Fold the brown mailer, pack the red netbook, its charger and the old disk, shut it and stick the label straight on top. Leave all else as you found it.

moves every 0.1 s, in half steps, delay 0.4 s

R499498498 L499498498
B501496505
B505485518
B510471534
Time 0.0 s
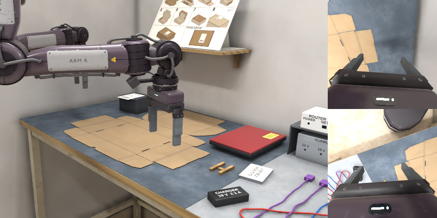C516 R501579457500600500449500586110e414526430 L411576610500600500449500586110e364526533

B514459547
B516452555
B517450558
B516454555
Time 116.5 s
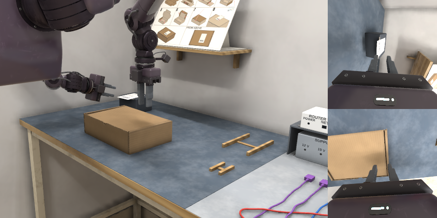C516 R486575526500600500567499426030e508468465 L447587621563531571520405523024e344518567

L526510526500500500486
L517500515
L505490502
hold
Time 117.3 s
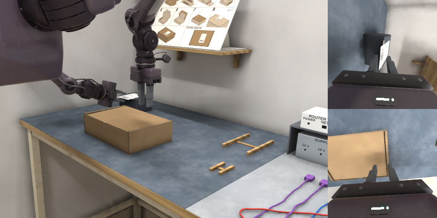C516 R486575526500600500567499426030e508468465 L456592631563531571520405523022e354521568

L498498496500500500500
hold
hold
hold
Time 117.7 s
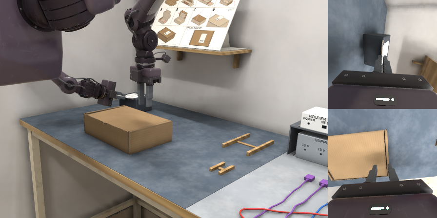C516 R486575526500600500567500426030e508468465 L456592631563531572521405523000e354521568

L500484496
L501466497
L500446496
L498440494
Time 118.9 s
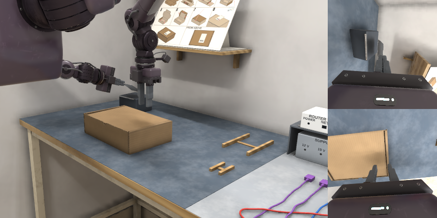C516 R486575526500600500567499426030e508468465 L456575622563531571521405523000e344513568

L505492394e525516503
L506492396500504500500
L508492395500504500500
L507492393502504499500
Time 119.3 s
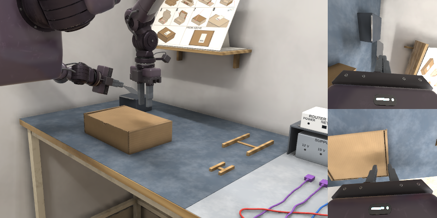C516 R486575526500600500567499426030e508468465 L457573599565532569522405523000e344515568

L506492391502504499500e561560485
L506492396502504499500e551580468
L505494409e527594452
L503494420502502499500e497604430
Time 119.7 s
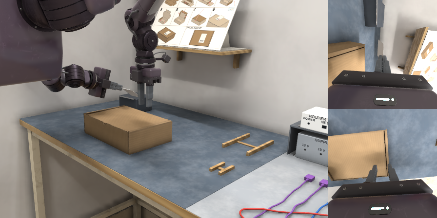C516 R486575526500600500567499426030e508468465 L459571576567532567523405522000e353522568

L502494428e475606411
L500492428502502499500e473596401
L501492430e480578402
L501496445e490550424
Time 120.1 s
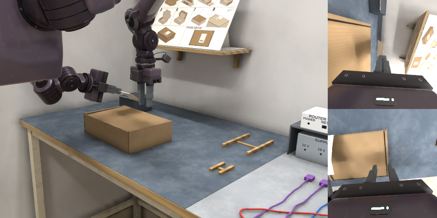C516 R486575526500600500567500426030e508468465 L460570557569532565523405522000e359536561

L500496463e495528452
L501498482e498512479
Le498504496
L499498498
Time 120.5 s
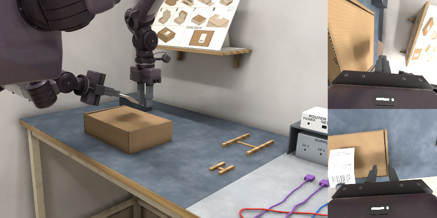C516 R486575526500600500567500426030e508468465 L461569540570532564524405521000e354559536

hold
L499502498
L507516506499502498500e490500502
L517532515e483500496
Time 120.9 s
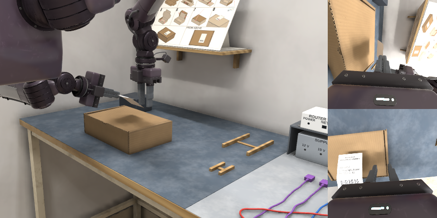C516 R486575526500600500567500426030e508468465 L461569537570531564523405520000e354560533

L515540515e482502488
L510536509e483504485
L503534501e489504489
R497500503 L496530495
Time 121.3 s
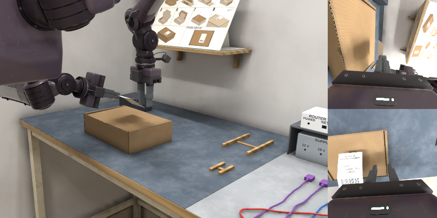C516 R486575526500600500567500426030e508468465 L462571538571531564523405521000e352561532

R486508534 L492530492
R476518567 L492532492
R471522581 L491532493
R471522581 L491530493
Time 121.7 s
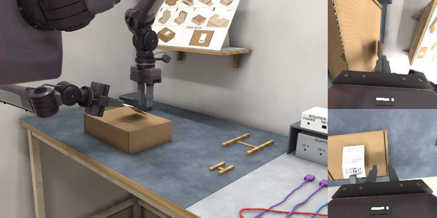C516 R486575526500600500567500426030e508468465 L464580540571531563523405521000e349561530

R474524572e447532559 L493516494
R478530557503498501500e453532548
R488544533
R496554510
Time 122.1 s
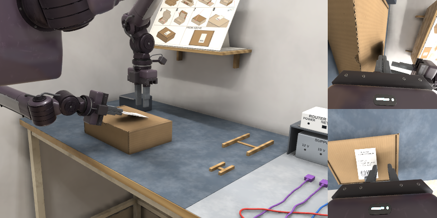C516 R482579538500600499567499426030e501473476 L463586539571531563523405521000e348562529

R500544500
R501528497
R500514496
hold
